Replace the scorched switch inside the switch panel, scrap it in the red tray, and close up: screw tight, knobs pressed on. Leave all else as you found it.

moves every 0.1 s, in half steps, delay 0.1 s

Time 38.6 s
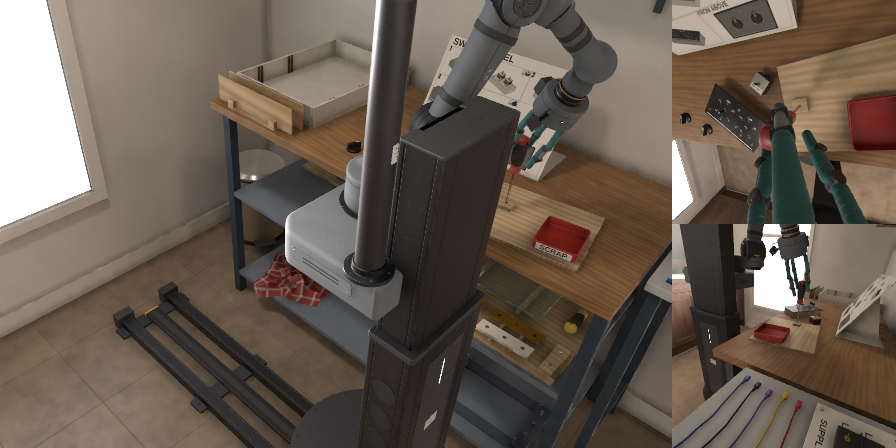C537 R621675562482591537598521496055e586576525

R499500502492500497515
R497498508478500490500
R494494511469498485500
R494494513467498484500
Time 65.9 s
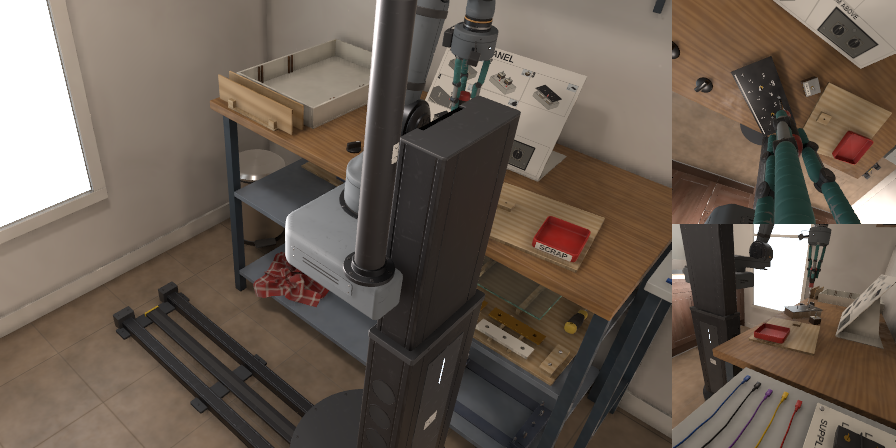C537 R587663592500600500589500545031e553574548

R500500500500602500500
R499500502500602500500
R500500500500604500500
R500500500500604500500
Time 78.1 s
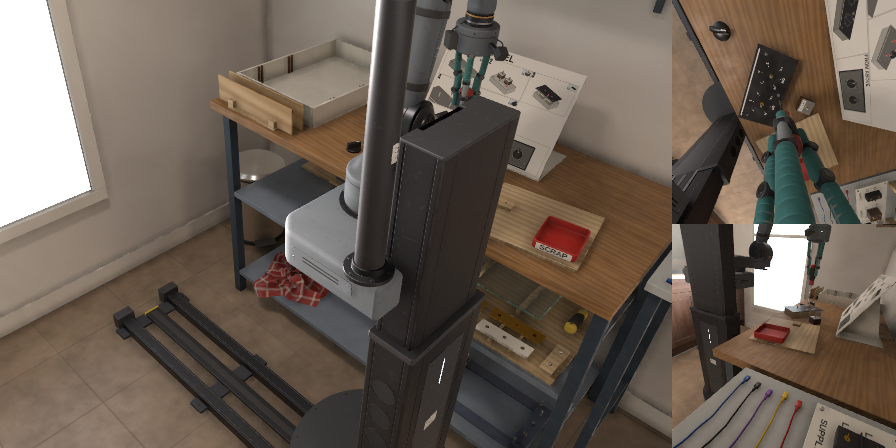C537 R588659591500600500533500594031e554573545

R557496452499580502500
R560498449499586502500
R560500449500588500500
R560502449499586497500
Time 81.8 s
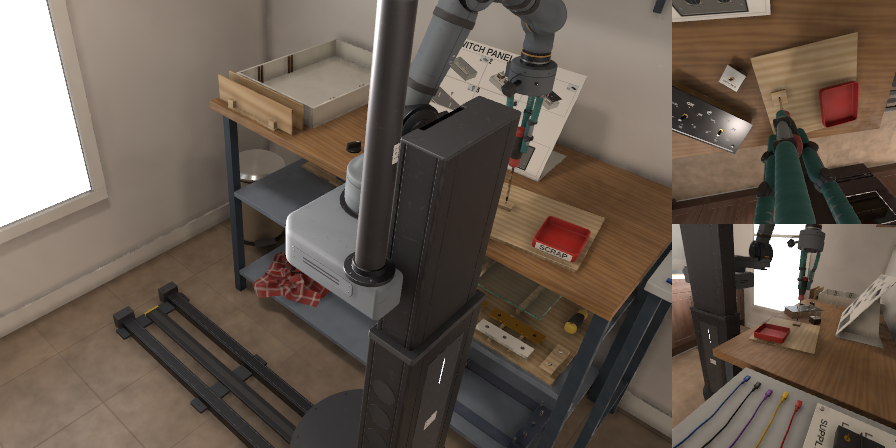C537 R618672568504600494600495492031e568576545

R499496502498500499500
hold
hold
R498502499
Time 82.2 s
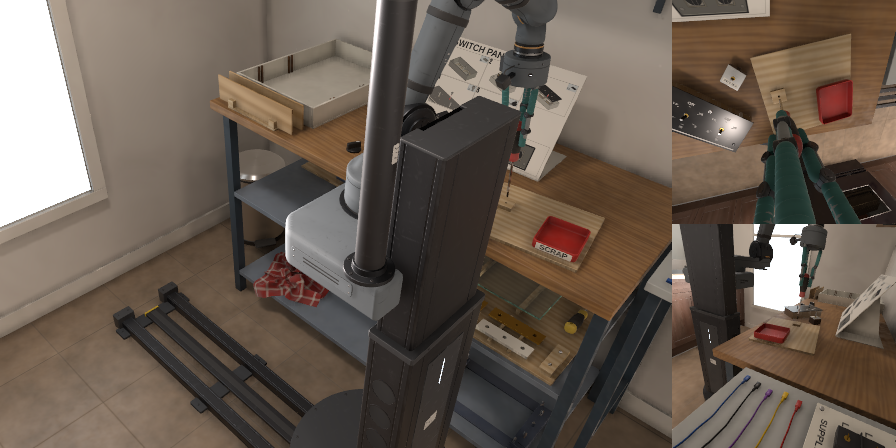C537 R617670569507599491599493492031e566576546

R498506499
R500508500
R500508500
R500508500
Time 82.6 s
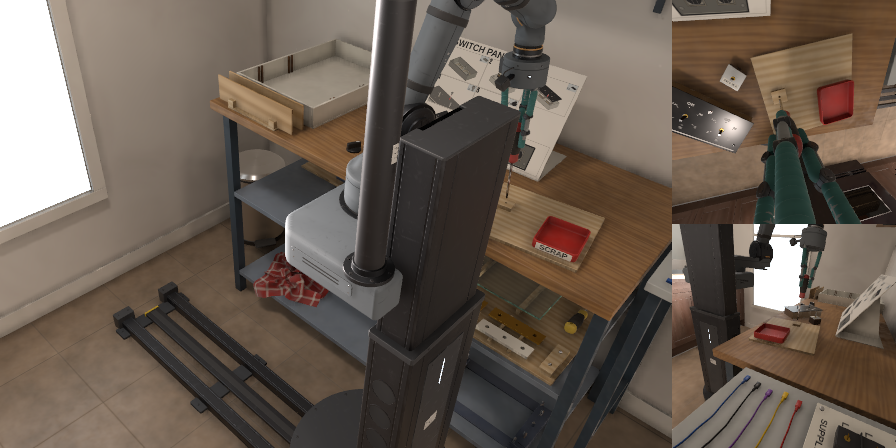C537 R617671569507599491599493493031e566576546

R500510500
R500512500
R500512500
R503510499
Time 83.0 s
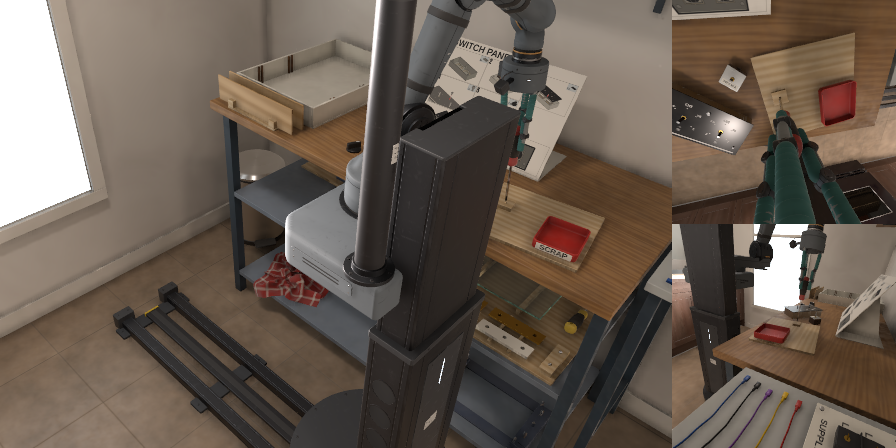C537 R617673569507599491599493492031e567576547

R504510495
R506506489505500504500
R510504484507500509500
R512502483509500511500
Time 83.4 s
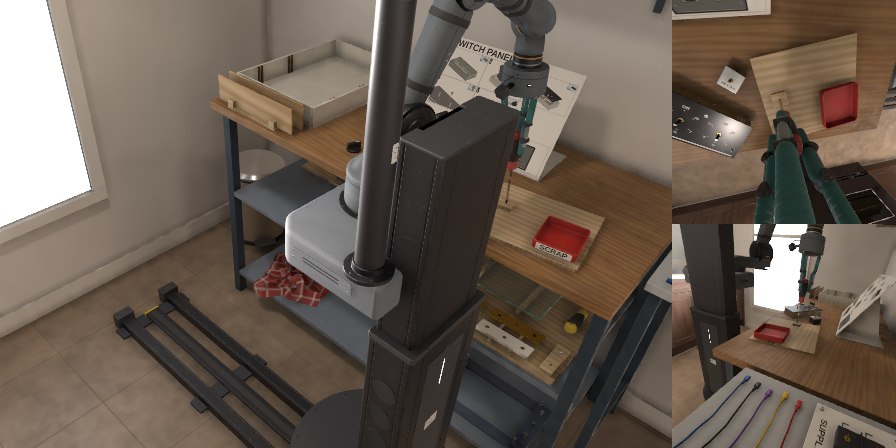C537 R617675568506600493600493493031e568576546

R512502485509500510500
R507502492
hold
hold
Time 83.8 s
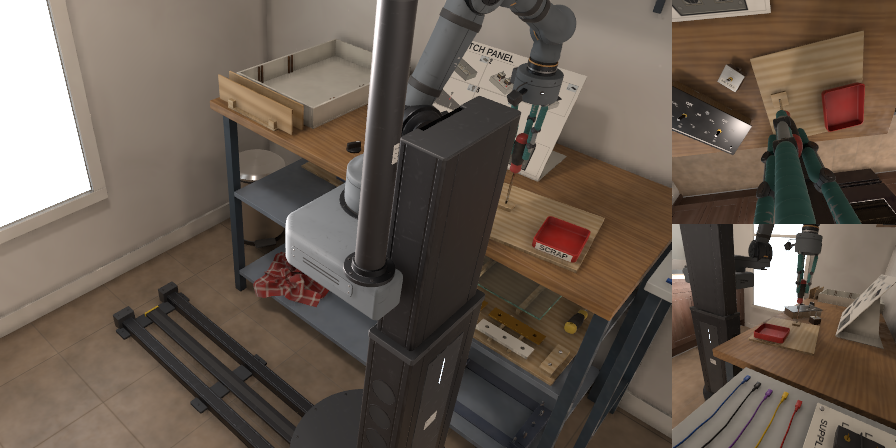C537 R620676565499600500600501492031e572577543

R500500500500500500519
hold
hold
hold
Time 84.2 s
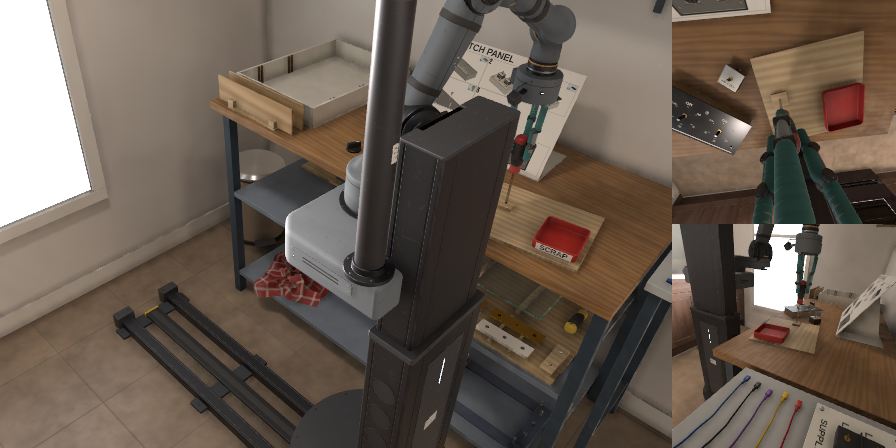C537 R620676565499600500600501492043e573577542

hold
hold
R500494500500500500520
R500462500
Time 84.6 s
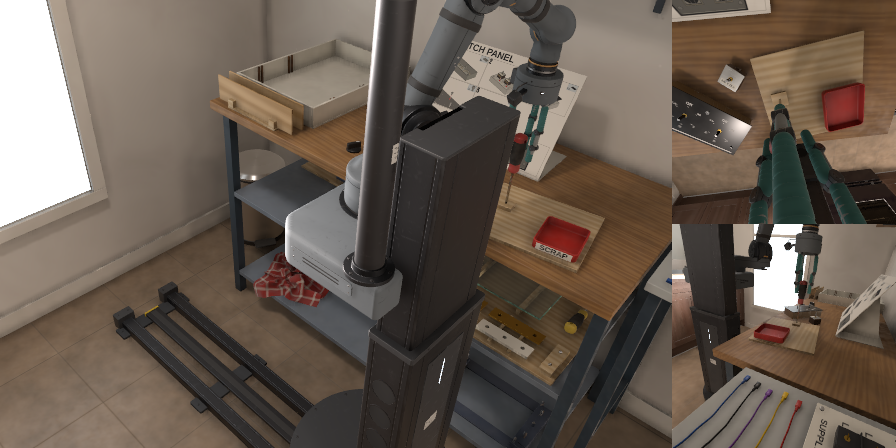C537 R620676565499600500600501492051e573577542

R497430503
R484428516
R468444531499502502540
R445476555497508503540
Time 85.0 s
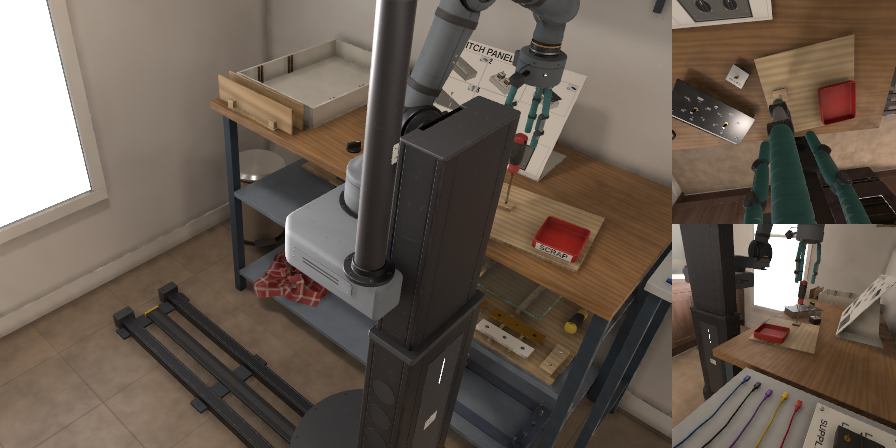C537 R618664566500600500600500492070e568575541

R430506569495520502540
R425534569494542506540
R432552561490562511536
R441564556489574513500
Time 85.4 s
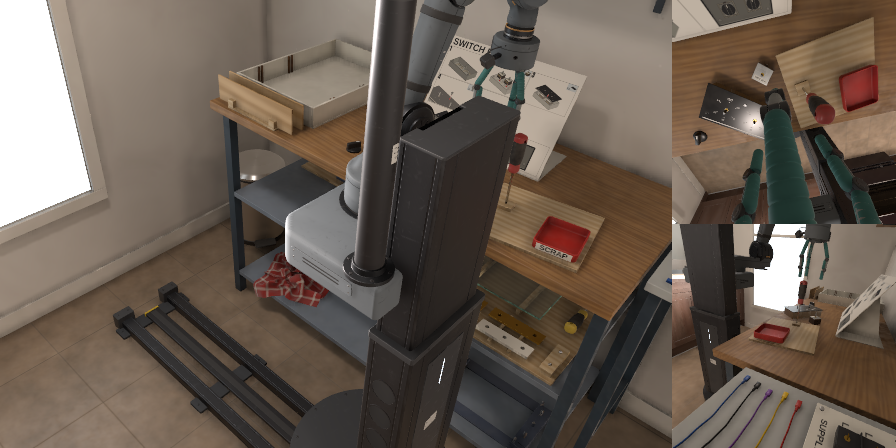C537 R604664579497600497597502475101e562575547

R441568556489580513500
R439570555487584513500
R441568556488582511500
R444568553490578509500
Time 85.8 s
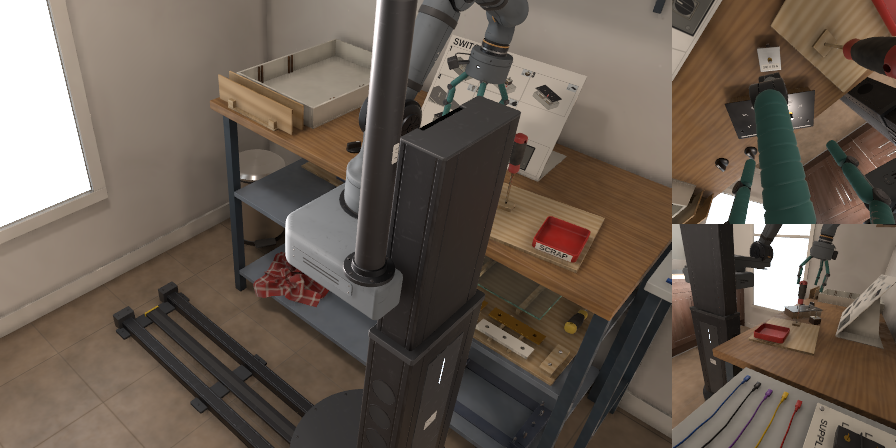C537 R589681593482598491558504419128e565585564

R450570546492570510500
R468570531496548507500
R484564516499524504500
R496538505502510501500
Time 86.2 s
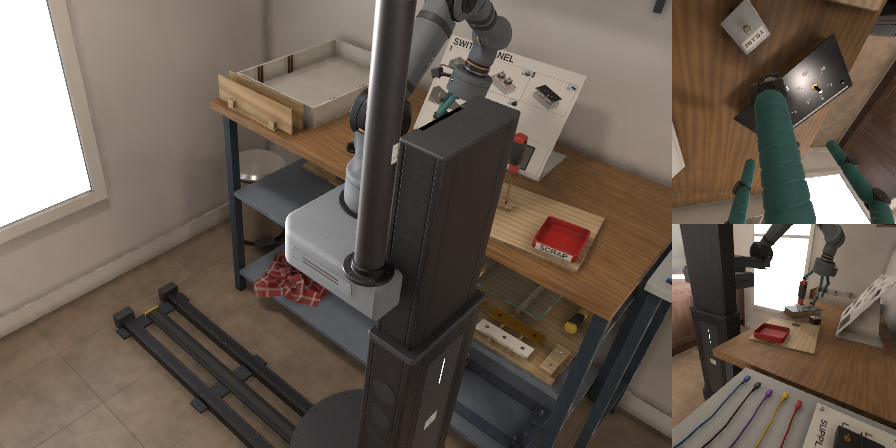C537 R580696602473596494518499402128e568593571

R499512502503502499500
hold
hold
R499518497
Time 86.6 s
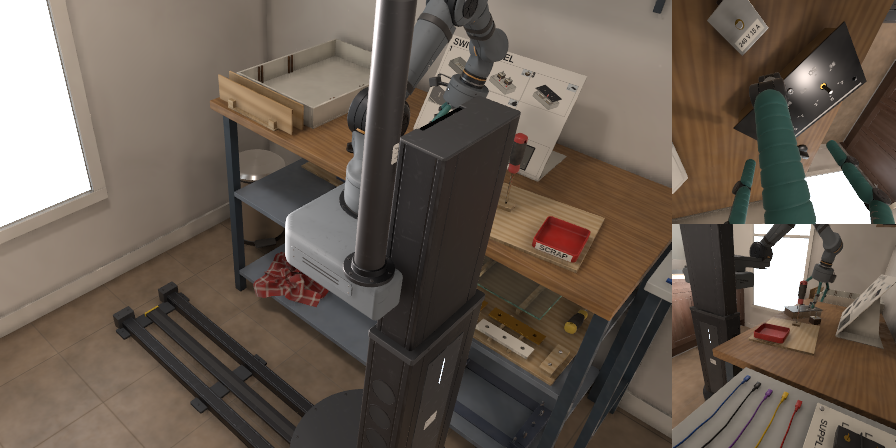C537 R579699602473596495516500401128e568593572

R495536496
R491542497
R488540498
R488536498501498498500
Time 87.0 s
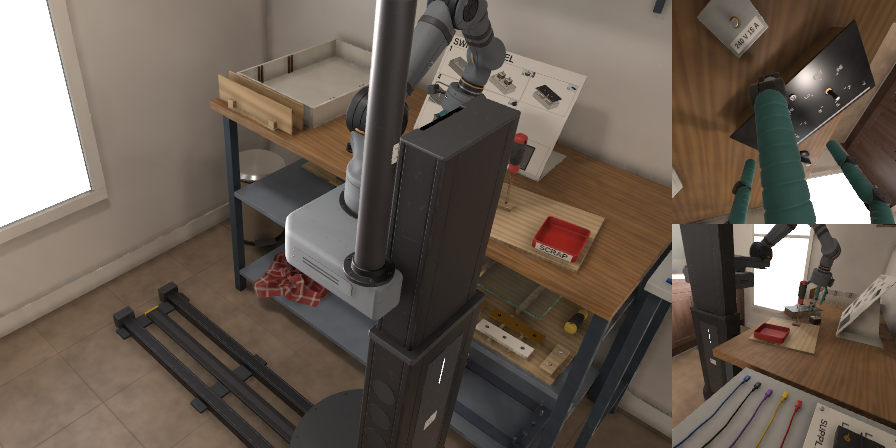C537 R578706601472596496516500401128e569596573

R490528499501498496500
R490516499501500492500
R492506497501500490500
R496502499502500488500
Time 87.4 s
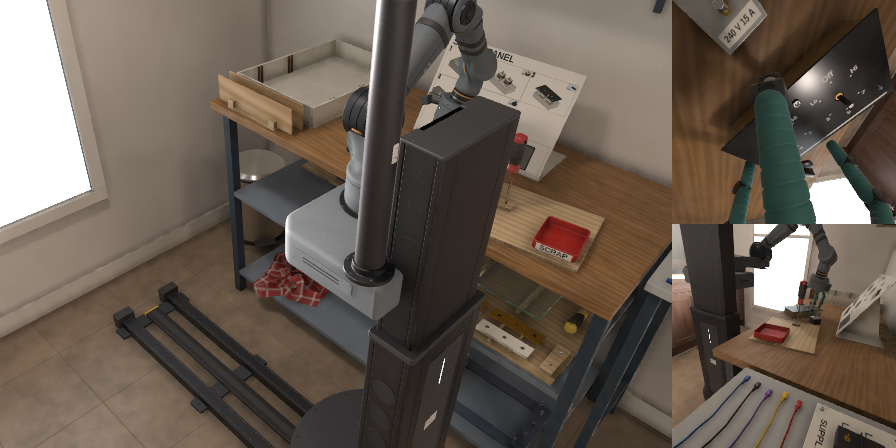C537 R576712601475597496517500401128e567598575

R500502500501500490500
R500502500500500494500
R500500500501500498490
R500500500
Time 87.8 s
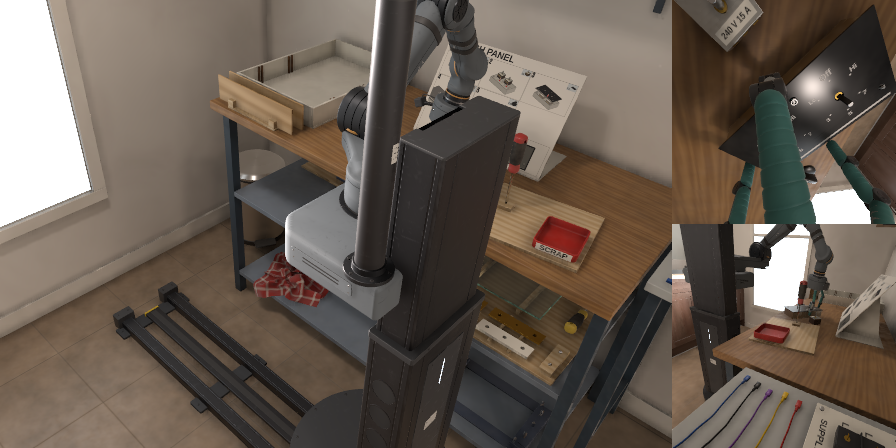C537 R576712601482598497517500401128e563596574

hold
R500502500
hold
hold
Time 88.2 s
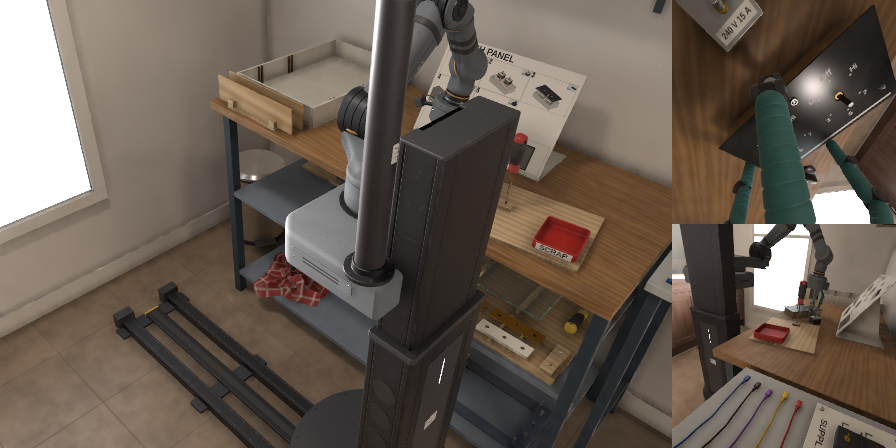C537 R576712601482598497517501401127e563596574

R500494500
R500484500
R500476500
R500472500499500497500
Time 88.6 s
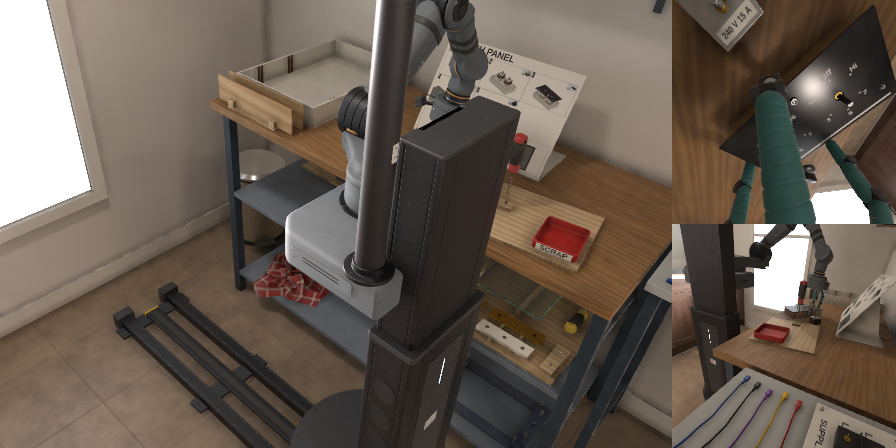C537 R576712601481598498517501401126e563595574

R499478497
R501478498
hold
hold
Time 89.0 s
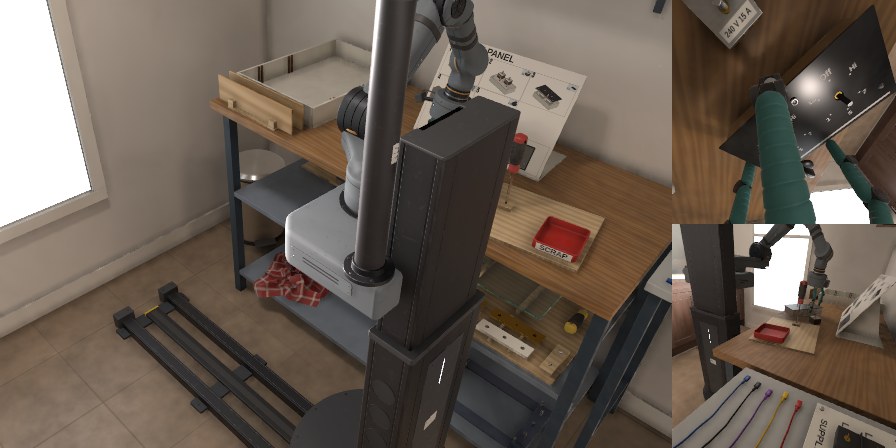C537 R576708601482598499517502401126e562593572

hold
R499490497
R499488497494500498500
R499470497
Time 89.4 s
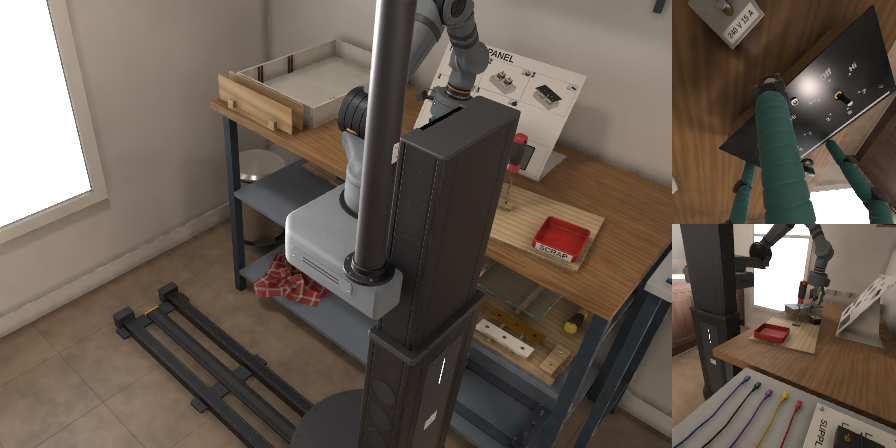C537 R576708601482598499517502401126e562593572

R499448497494500500500
R493440502496498501500
R482448509
R458466524498494499500
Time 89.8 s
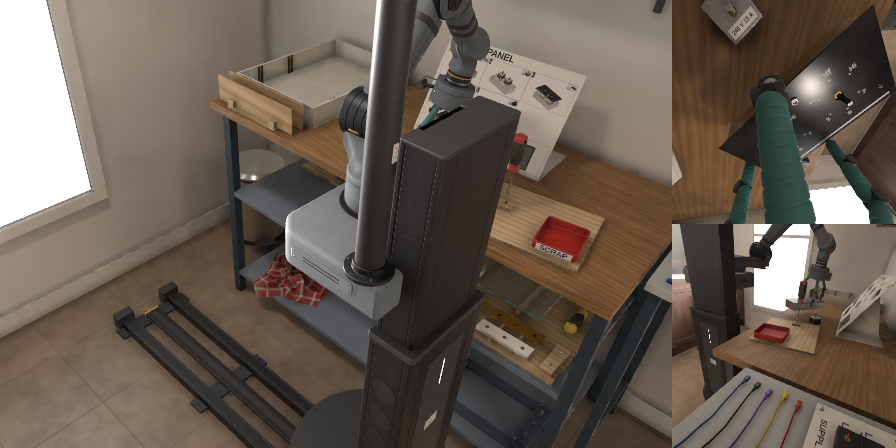C537 R575699602482598497517500402126e559590570

R434482539496490499500
R419490546496488499500
R419492546496488499500
R422492543497488501500
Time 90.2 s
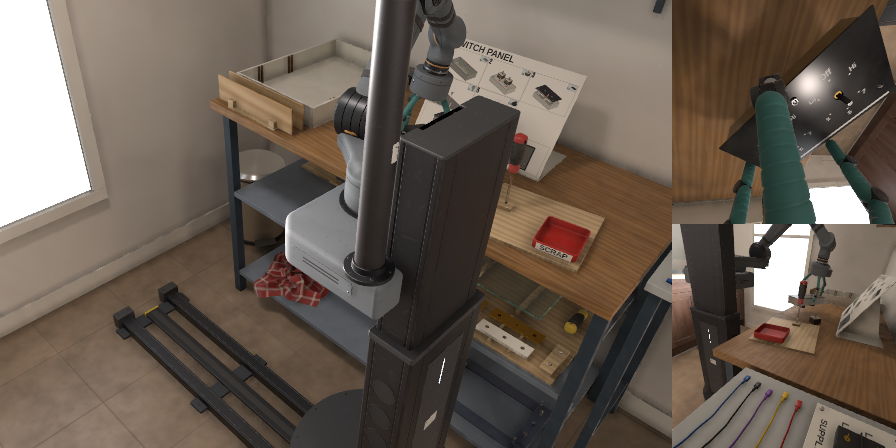C537 R560697611483598496525500403126e550588573

R424490543497488501500
R422490543498488499500
R421492545498488499500
R422494543498488499500
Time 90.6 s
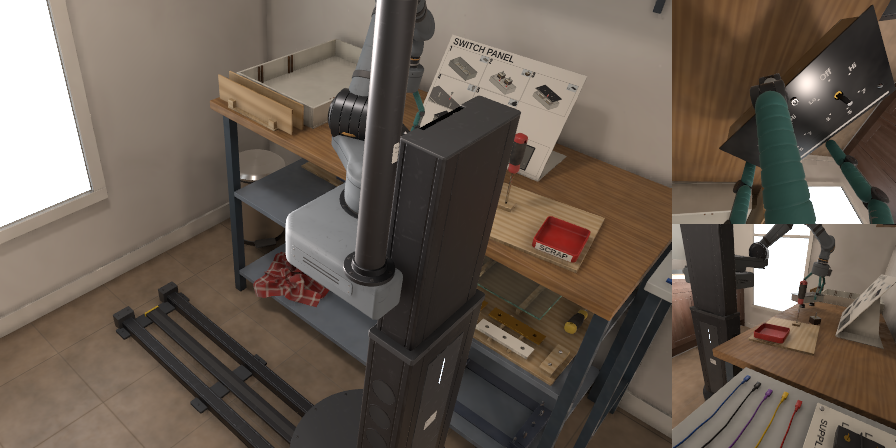C537 R543697621483598494533500406126e540591579

R429496539498488499500
R443506531498490499500
R459520522498494499500
R477534511
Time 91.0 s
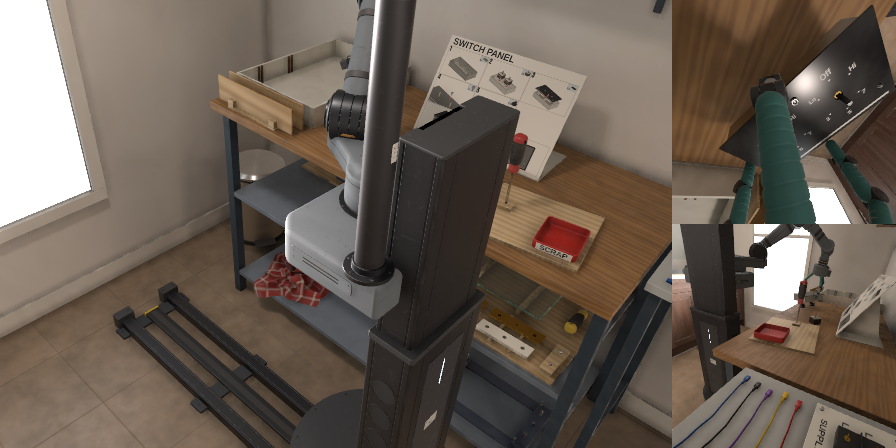C537 R528700629483598493541500409126e531595585

R492544504496498499500
R501548498
R503562497503500499500
R503568499
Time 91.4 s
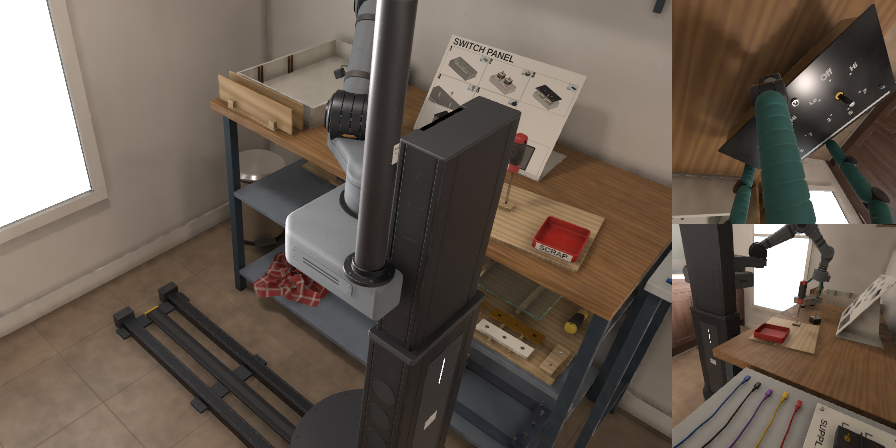C537 R526708631483598490542498409127e529602591

R501552498
R499534496
R503518497501498504510
R503512497501498504500
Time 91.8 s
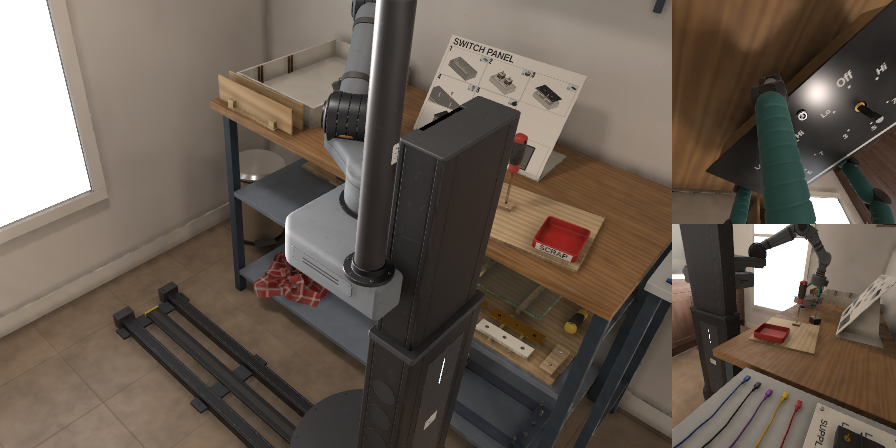C537 R525716631485599493542500409127e529605592

hold
hold
R505502498
hold
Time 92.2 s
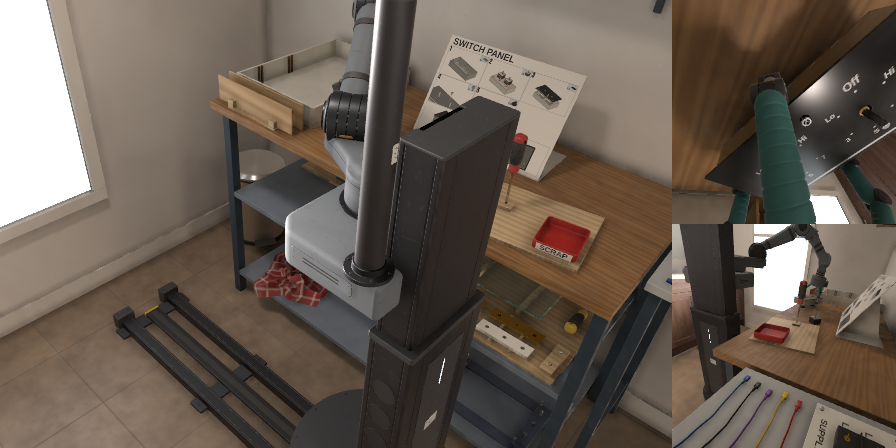C537 R525716631484598493542500409128e529605592

R505504498
hold
R505502498496500505500
R504500499494500511500
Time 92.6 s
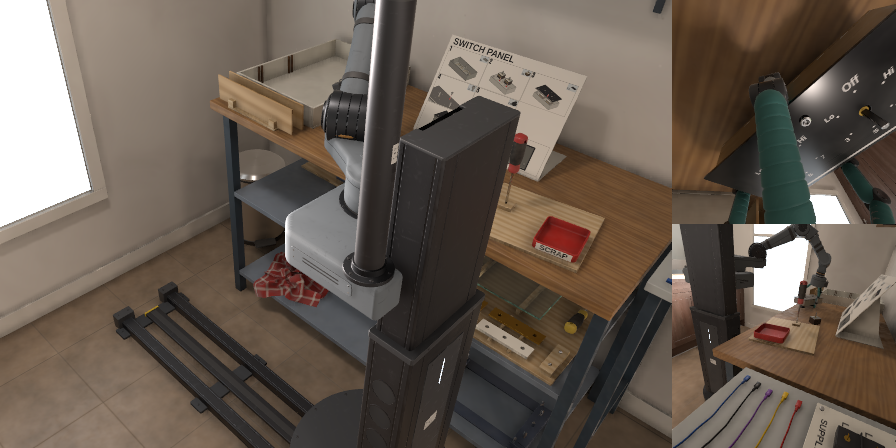C537 R525716631483598493542500409128e529605592

R506494500495500513500
R508486503496498511500
R513470505
R519448507
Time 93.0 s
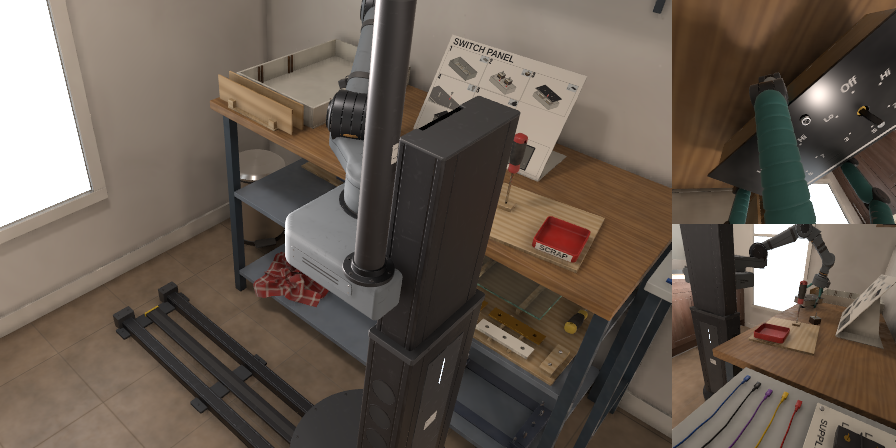C537 R527713631476596489542500409127e535606594

R515432505
R514428503
R513426498
R517422487498498499460
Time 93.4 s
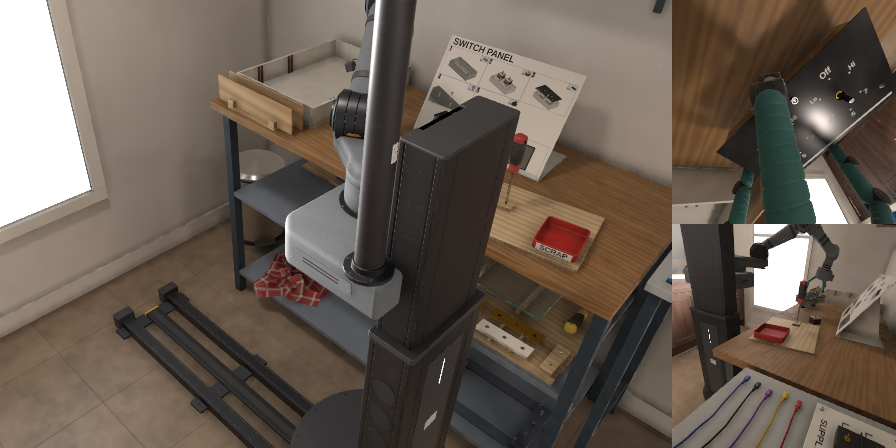C537 R530701632475596490542501409128e536602591

R538450462500494494490
R561484445503490491460
R578500434504488489460
R585504426504488489460
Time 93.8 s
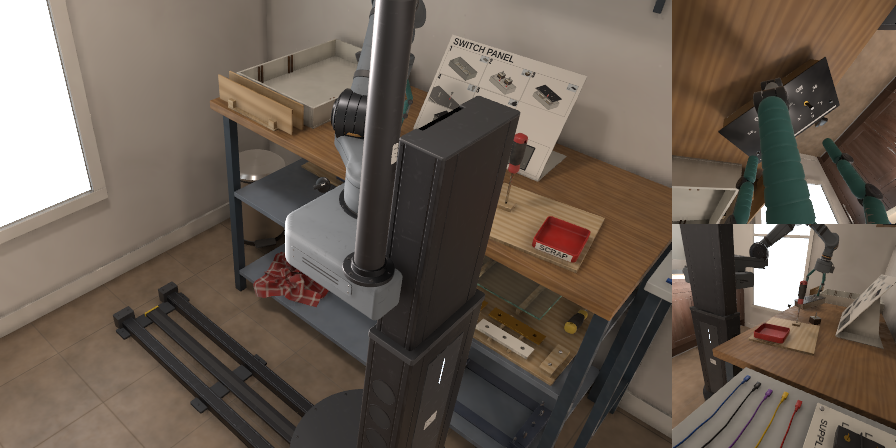C537 R542692622482598492548502412114e539590580

R586506422506488487460
R588506422506486487460
R587504424505486487460
R587506424505488487460
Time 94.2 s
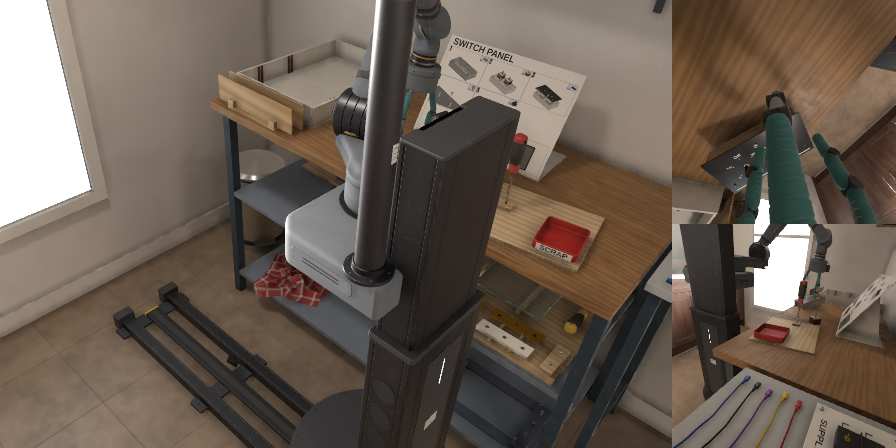C537 R559693607490599496556503417084e543585571

R587506424505486487466
R585504426505486487500
R556504449501492490500
R521502482
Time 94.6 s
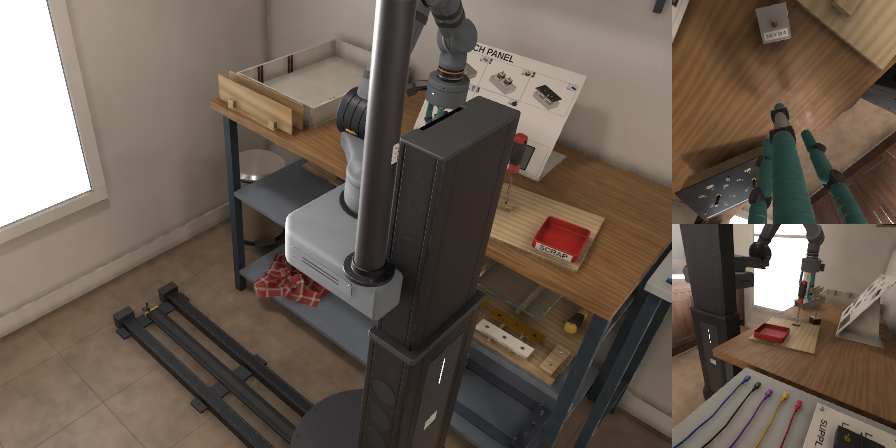C537 R577694592499600501563501422048e549580560

hold
hold
hold
R501500498
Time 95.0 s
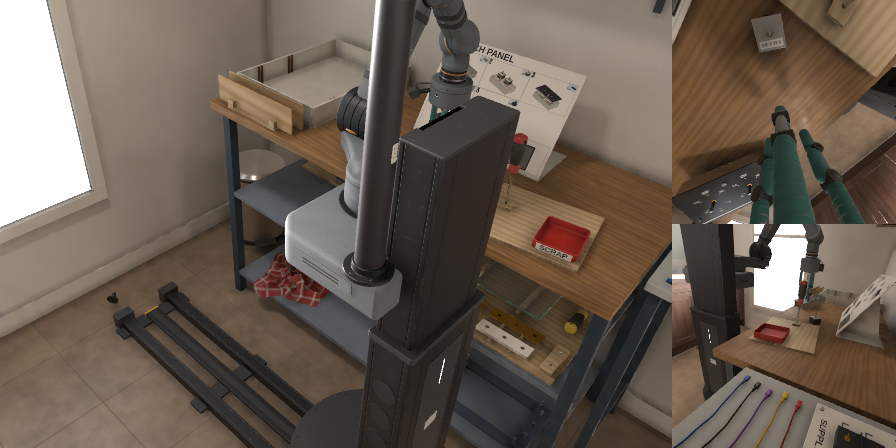C537 R578694591500600500564500423046e549580560

hold
hold
hold
hold
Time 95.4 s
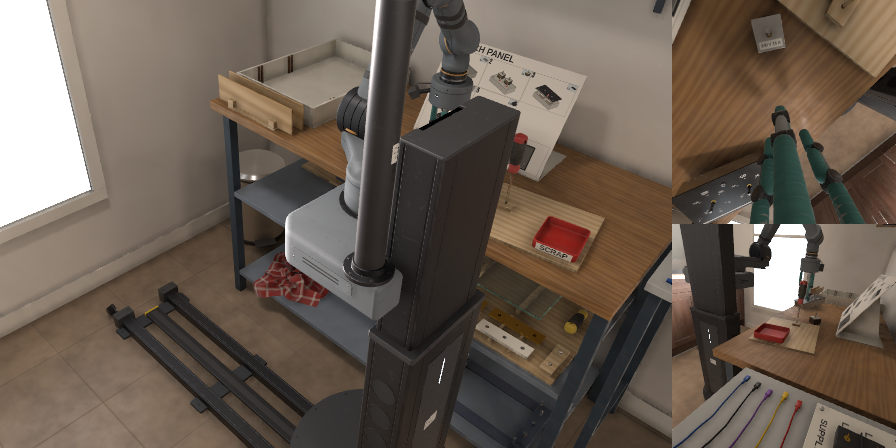C537 R578694591500600500564500423046e549580560

hold
hold
hold
hold
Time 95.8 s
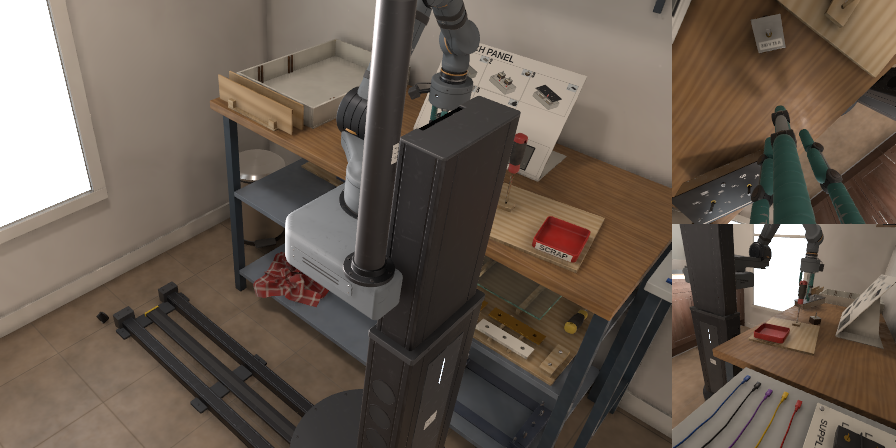C537 R578694591500600500564500423046e549580560

hold
hold
hold
hold
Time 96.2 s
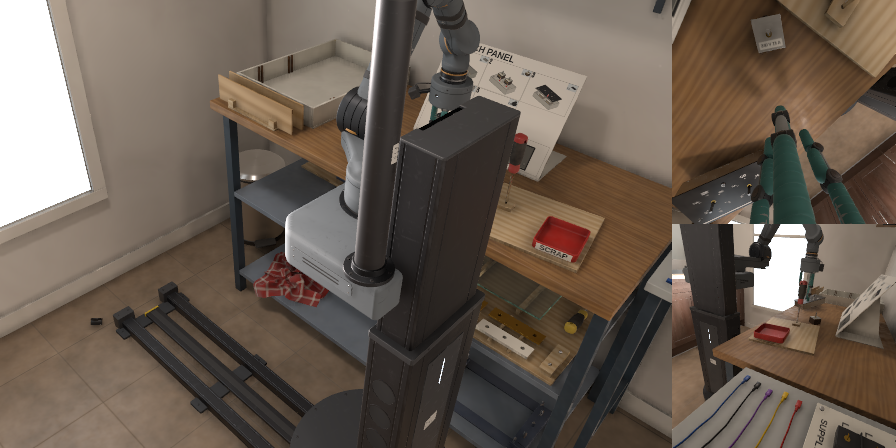C537 R578694591500600500564500423046e549580560

R496496505500500500540
R477472524500500500540
R455448546500500500540
R440450558499506504540
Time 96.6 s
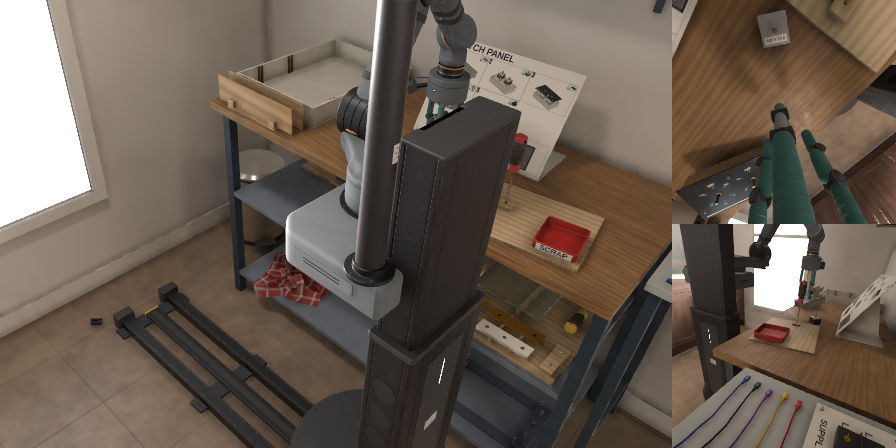C537 R575689594500600500563500423056e547579559

R434466562497512508540
R432486568494518513540
R427498570492524516540
R425504571494526517540
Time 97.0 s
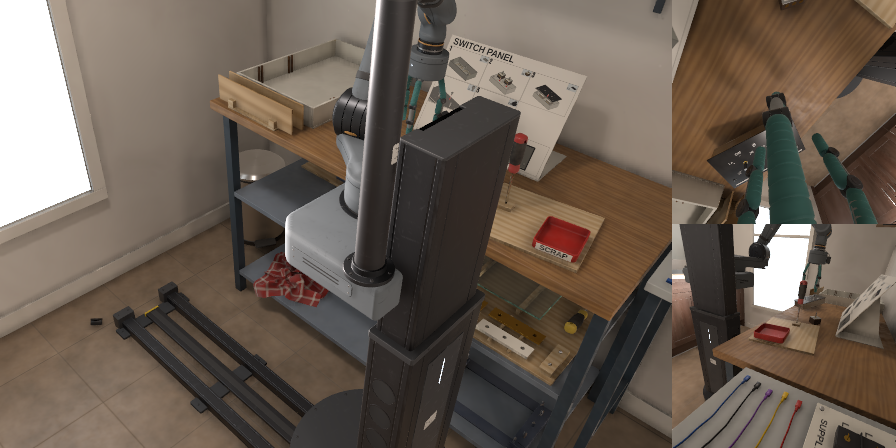C537 R560683608493600496554500416091e541580564

R425506571494526517532
R425506571494528517500
R428508573494526517500
R439516561495522515500
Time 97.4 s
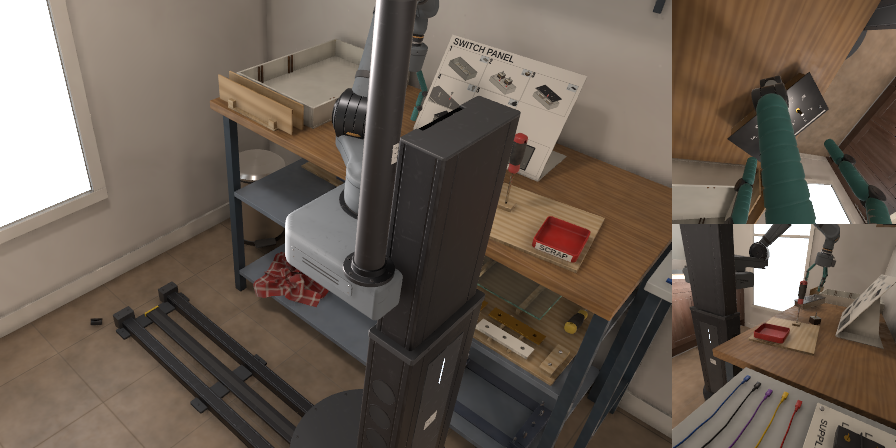C537 R542684626479597492534500406128e540590580

R455522546496518511500
R476516526500510506500
hold
R500500500
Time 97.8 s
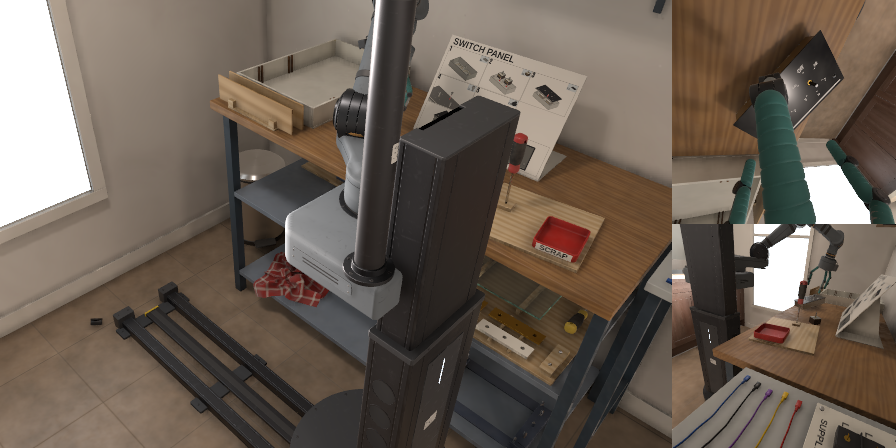C537 R535687632474596492526499403128e539595586

hold
R500502500502500501500
R503510499509502503500
R501520496517502506500
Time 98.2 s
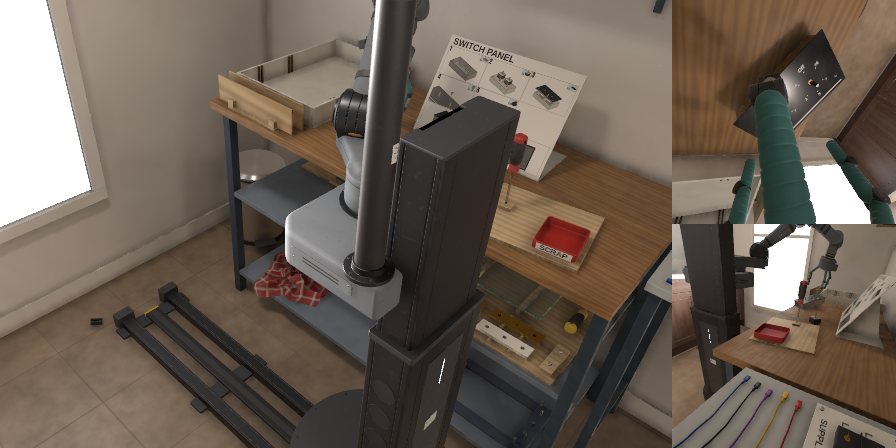C537 R535688632473596494526501403128e539595585

R501524496521500507500
R501522498521500507500
R501514498511502504500
hold
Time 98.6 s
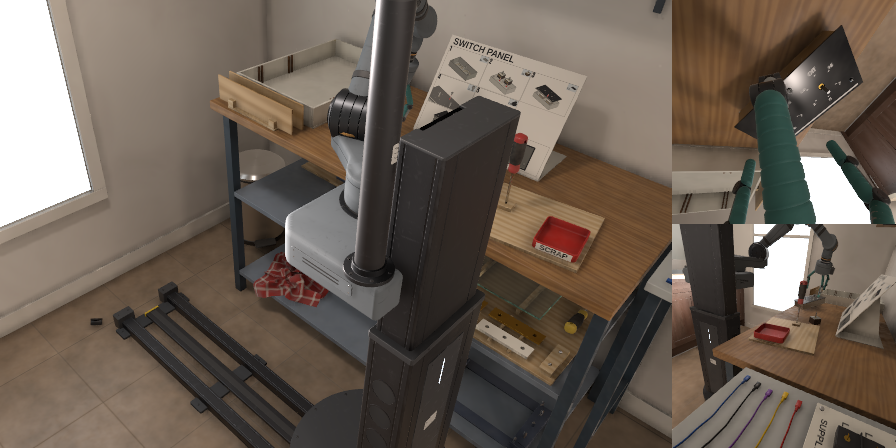C537 R535693631468594508525516405128e540592580

R500500500
hold
R500504500
R493518502
R486534504
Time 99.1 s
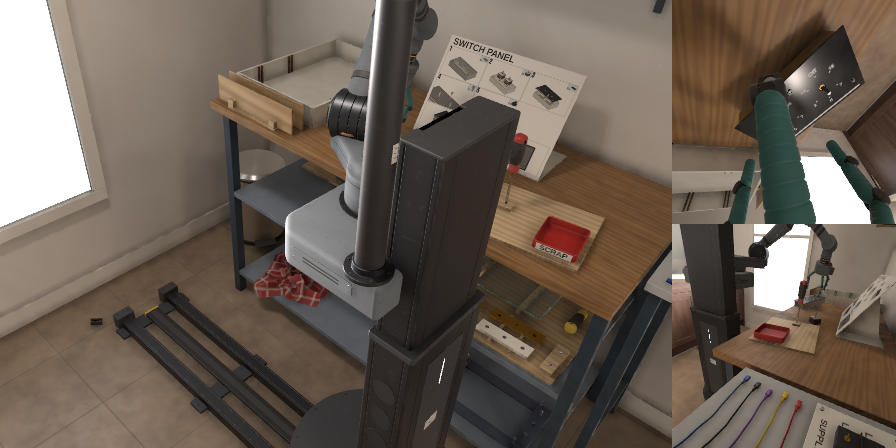C537 R536693631468594508524517404128e540592580

R484542503
R486542504
R489538502501500498500
R487532502501500496500
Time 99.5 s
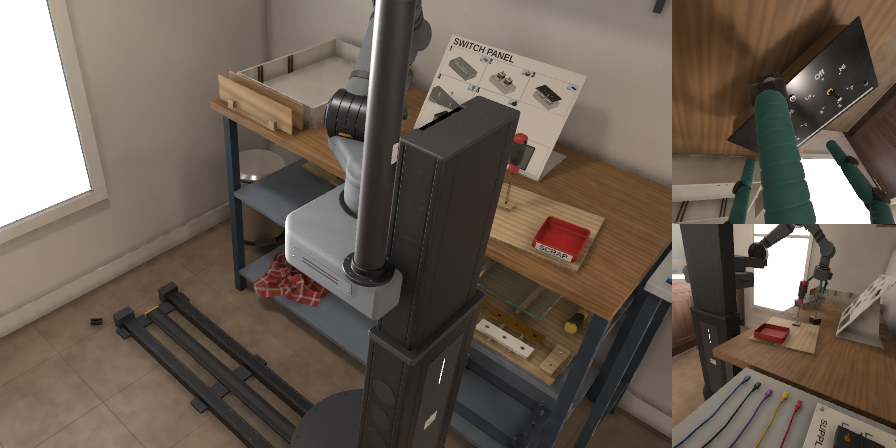C537 R532702632468594508525516404128e539596583

R487520500502500494500
R492508499503502491500
R496504499504502489500
R496504499502502488500
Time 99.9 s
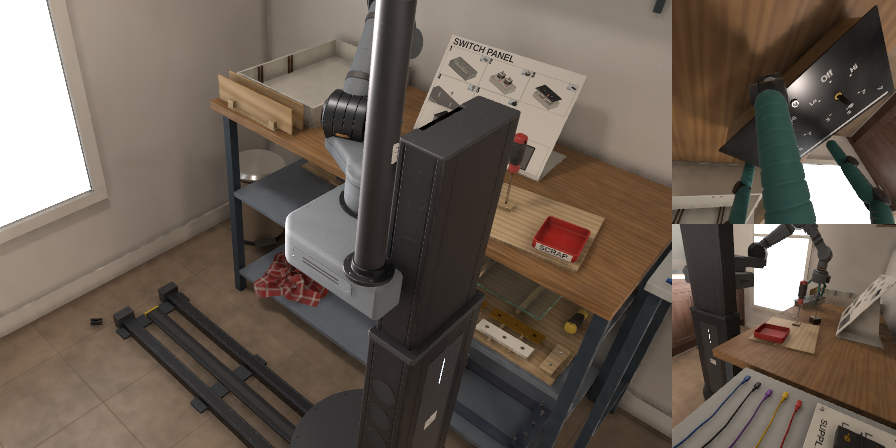C537 R530706632472596509525517405128e536597584

R498500499
R498498499501500498490
hold
R498500499
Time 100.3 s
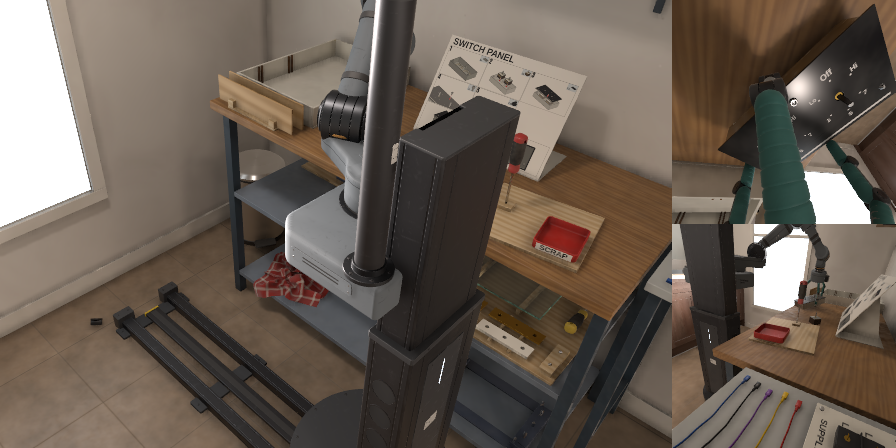C537 R530707632477597511525517405127e533596583

hold
hold
hold
R497502501
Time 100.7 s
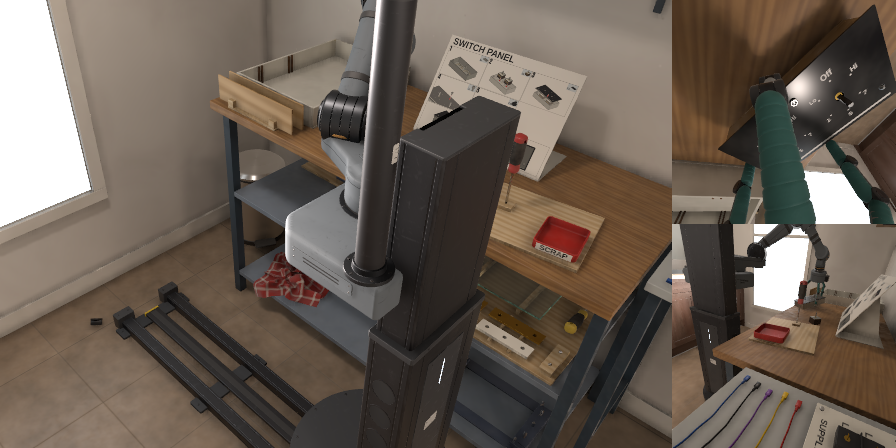C537 R530707632477597511525517405126e533596583

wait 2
R497496501498500499500
R497490501496500499500
R498486499492502497500
R499484497487502495500
